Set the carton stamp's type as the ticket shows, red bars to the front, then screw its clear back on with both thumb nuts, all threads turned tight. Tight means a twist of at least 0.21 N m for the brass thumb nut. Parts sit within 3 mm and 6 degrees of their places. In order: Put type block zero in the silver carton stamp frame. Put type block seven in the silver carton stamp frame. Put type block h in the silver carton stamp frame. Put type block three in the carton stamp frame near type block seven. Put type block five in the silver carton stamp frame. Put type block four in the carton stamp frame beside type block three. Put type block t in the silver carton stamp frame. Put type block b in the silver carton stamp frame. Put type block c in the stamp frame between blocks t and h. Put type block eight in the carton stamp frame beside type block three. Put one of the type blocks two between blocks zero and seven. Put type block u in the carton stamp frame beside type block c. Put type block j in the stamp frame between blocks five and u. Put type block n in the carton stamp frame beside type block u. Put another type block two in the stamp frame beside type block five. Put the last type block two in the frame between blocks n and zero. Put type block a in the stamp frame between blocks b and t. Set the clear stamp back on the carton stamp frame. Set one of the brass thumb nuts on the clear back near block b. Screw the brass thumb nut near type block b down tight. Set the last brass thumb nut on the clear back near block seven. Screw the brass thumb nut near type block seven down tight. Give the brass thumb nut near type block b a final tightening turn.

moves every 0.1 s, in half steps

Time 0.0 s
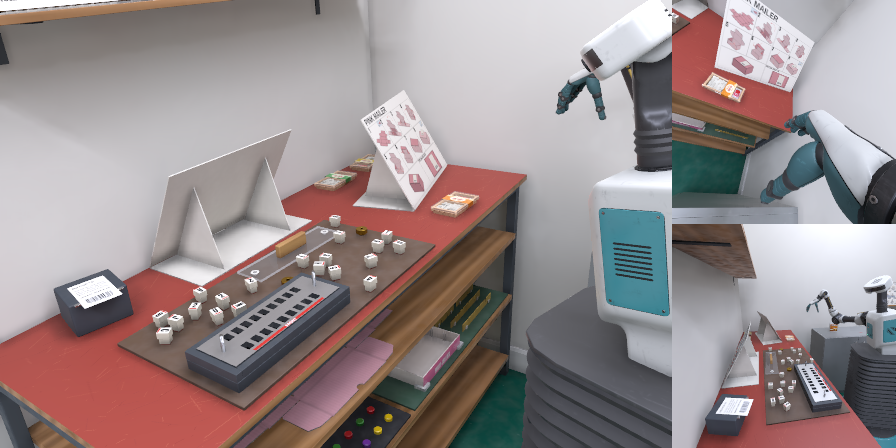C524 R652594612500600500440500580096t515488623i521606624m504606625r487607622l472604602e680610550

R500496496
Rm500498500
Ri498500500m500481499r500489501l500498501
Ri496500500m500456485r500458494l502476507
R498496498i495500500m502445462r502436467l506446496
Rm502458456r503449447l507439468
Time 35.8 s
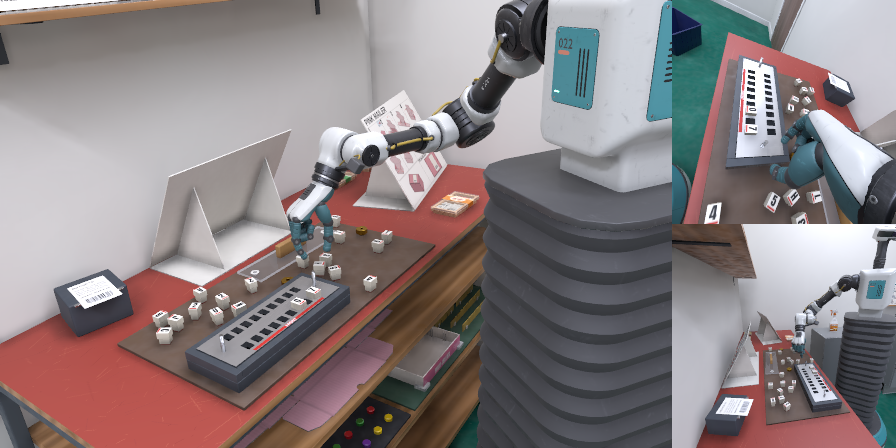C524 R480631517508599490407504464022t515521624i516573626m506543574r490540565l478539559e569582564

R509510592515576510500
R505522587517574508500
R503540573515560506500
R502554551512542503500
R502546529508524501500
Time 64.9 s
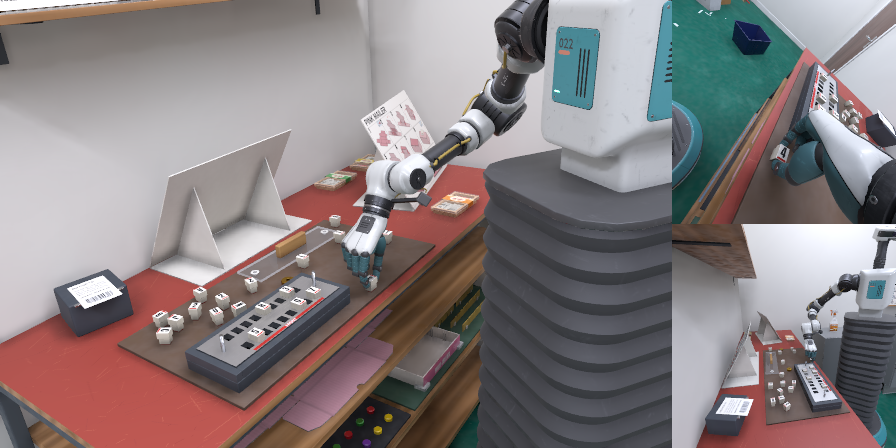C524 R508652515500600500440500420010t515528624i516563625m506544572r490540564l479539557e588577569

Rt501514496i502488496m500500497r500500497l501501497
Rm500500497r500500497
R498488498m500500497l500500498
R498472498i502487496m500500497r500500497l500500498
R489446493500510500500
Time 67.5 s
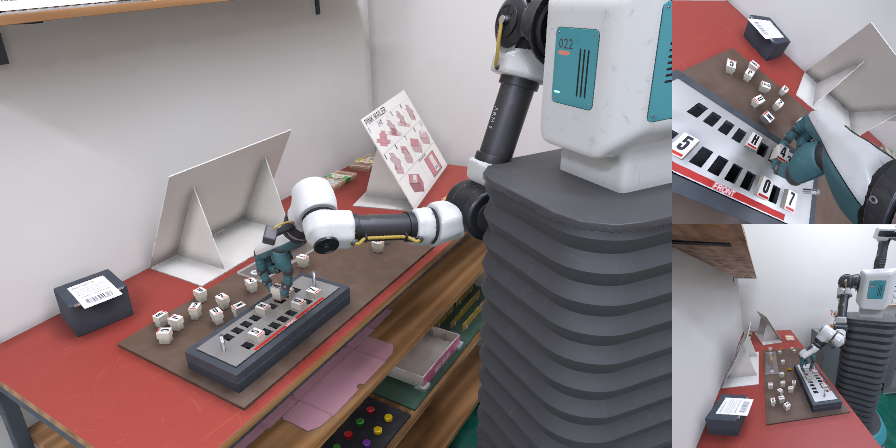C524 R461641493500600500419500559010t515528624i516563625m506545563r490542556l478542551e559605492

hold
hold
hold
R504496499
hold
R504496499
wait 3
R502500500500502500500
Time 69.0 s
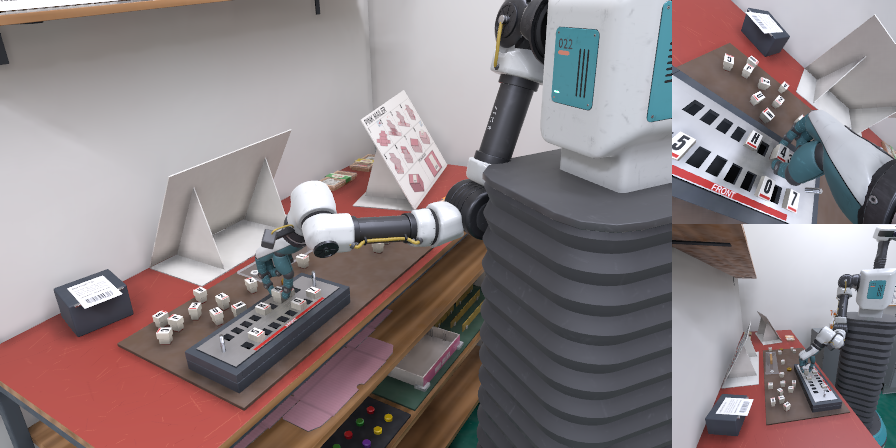C524 R461643494501600500420501560010t515528624i516563625m506545563r490542556l478542551e559605492

R502508498
R502508498
R502506498t501507498i500493498
Rt500499500i500499500
Rt500498500i500502500
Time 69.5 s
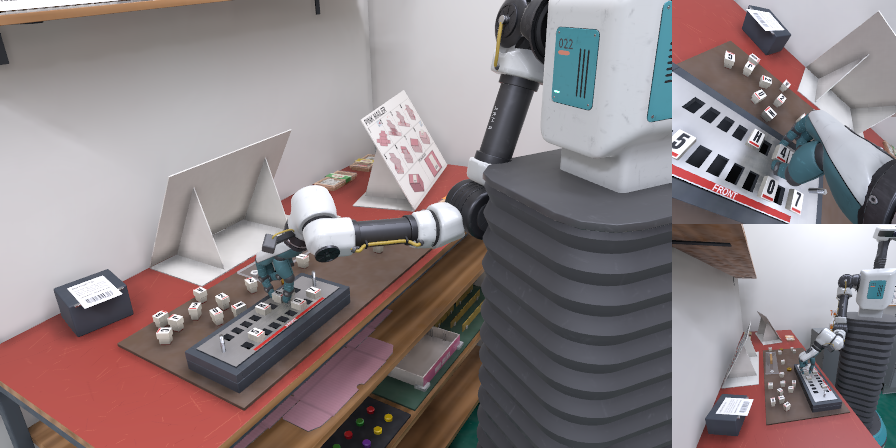C524 R461645494501600500420501560012t515527624i516564625m506545563r490542556l478542551e559606493

Rt500496500i500504500
Rt500496500i500505500
Rt500497500
Ri500504501
Ri500504501
hold
Ri500504500
Ri500504500
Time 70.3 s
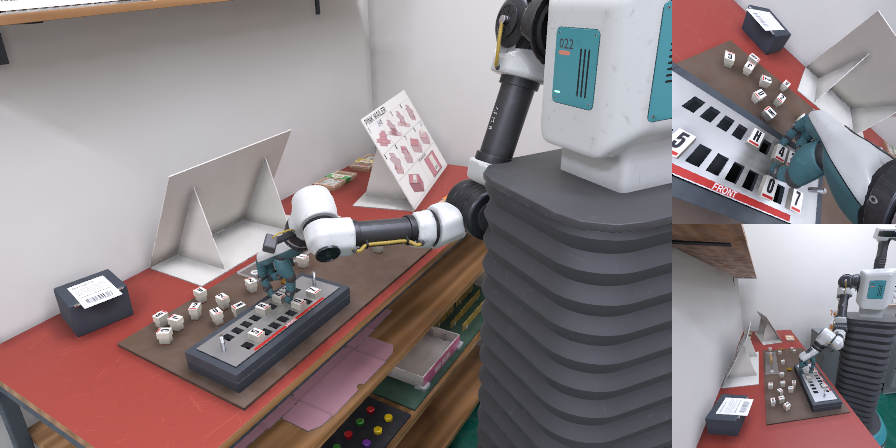C524 R461645494501600500420501560018t515523624i516568625m506545563r490542556l478542551e559606493

Ri500504500
hold
R500492498
R500464498
R504434502500502502500t500498500i500503500m500499503r500499502l500499501
R518438518498506502500i499501500m500499507r501497503l501497503
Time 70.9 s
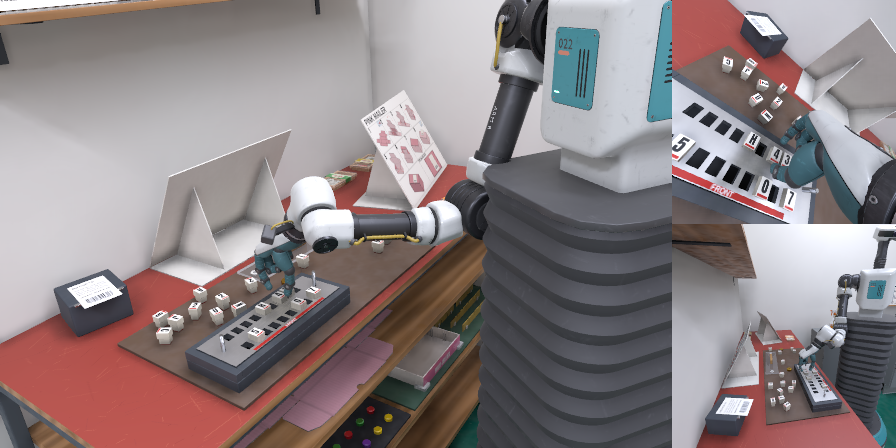C524 R461639494501600500421501561021t515523624i516572625m506545563r490542556l478542551e559605492

R537460539498512502500m500498507r500499506l500499504
R558480566498520502500m500500506l501498504
R574484584498526502500m500500505r500500504l501499506
R581488593498530502500r500500502l501499504
R581490593500534502500r500500502
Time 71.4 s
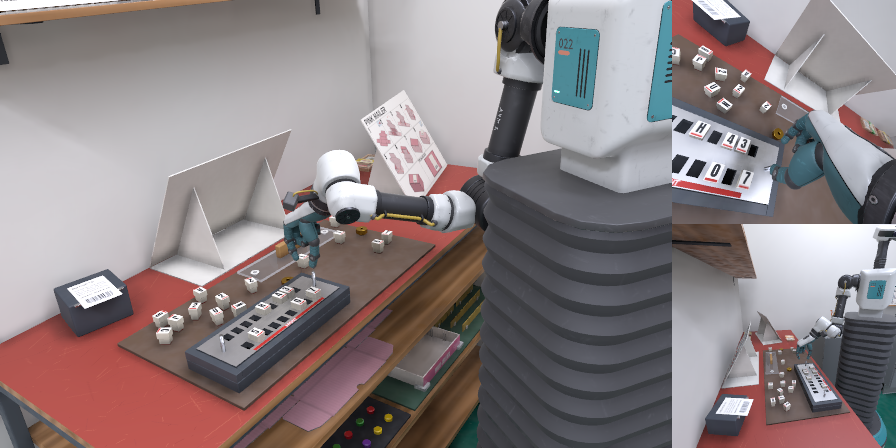C524 R476633511499600497433501574022t515521624i515573625m506543573r490540563l479539558e569609507

R579494593500538502500r500500502l500500501
R577498590500540502500m500500501r500500502l500500501
R573500592500544500500r500500502
R573504594502550498500
R571506596502556498500
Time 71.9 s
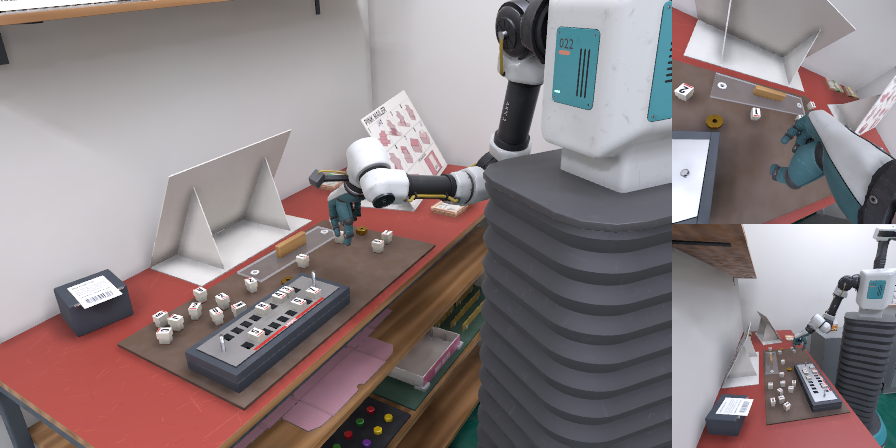C524 R496633535496600498465500594022t515521624i515573625m506543574r490540566l479539559e582604534

R569512595502560498500
R568514597500566496500
R566518597500570496500
R557518590500568496500
R552520581500566496500
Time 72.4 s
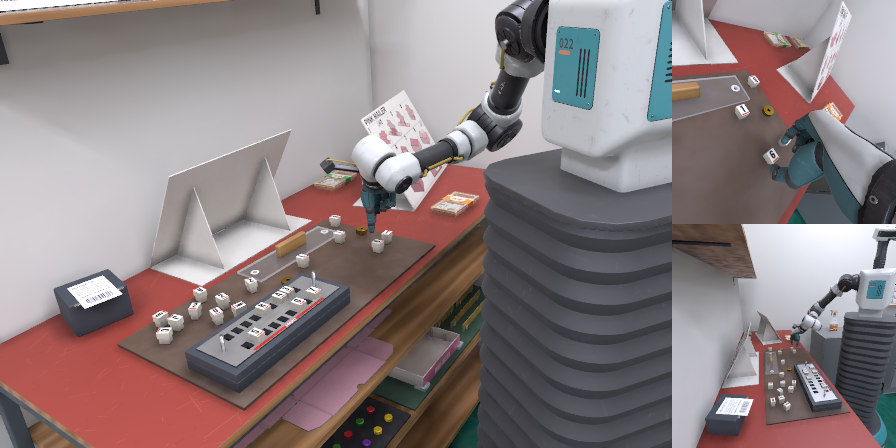C524 R514638560497600500522500598022t515521624i515573625m506543574r490540566l479539560e583581566

R542518564499556496500
R530518546499542496500
R517514528499526496500
R507506511
hold
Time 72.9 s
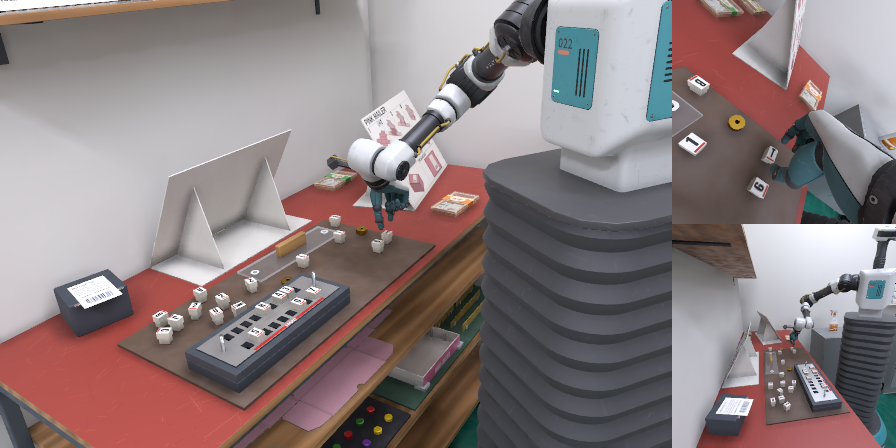C524 R521642571500600500551500586022t515521624i515573625m506543574r490540566l479539560e575561578

R500498498500500500500
R498498498
hold
hold
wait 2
R499498496
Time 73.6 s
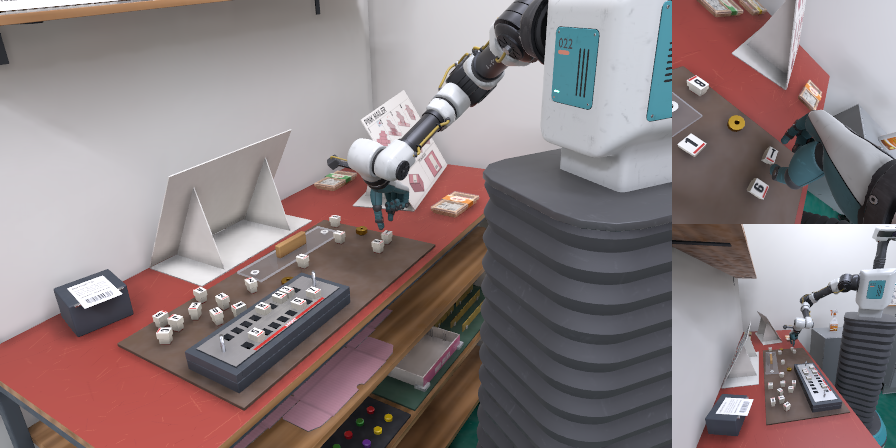C524 R521642571500600500552500586022t515521624i515573625m506543574r490540566l479539560e575561578

R497498496
hold
hold
R498512502
R498528504500498500500
